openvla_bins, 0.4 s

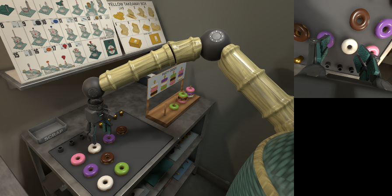R -212 163 835, -3 87 49, -63 36 -69, 74. Base. Camera 647, 4 -87 -49

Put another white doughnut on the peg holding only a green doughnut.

109 149 128 128 128 128 168 128 128 128
